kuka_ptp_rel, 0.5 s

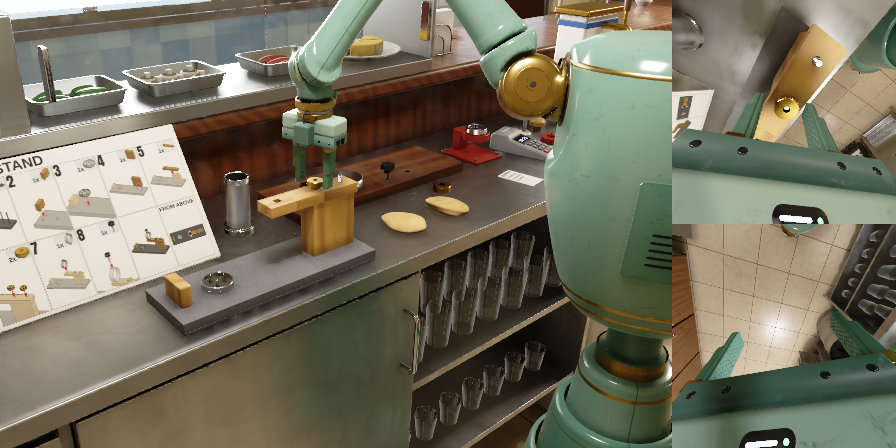R joints 4 137 5 126 154 -78 63, 335 -340 1183, 0 0 -100, 22 98 0, 110. L joints 165 33 83 116 28 46 -163, 22 611 1077, 0 2 -100, -37 -93 -2, 50. Torso joints 380. Base. Camera -1148 356 1557, 89 16 -43, 18 -98 1

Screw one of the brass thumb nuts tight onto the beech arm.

R: PTP_REL {A1 0.05, A2 0.00, A3 -0.02, A4 0.03, A5 0.01, A6 -0.01, A7 0.01}
L: PTP_REL {A1 -16.87, A2 2.08, A3 -0.42, A4 -0.11, A5 13.84, A6 14.09, A7 39.85}
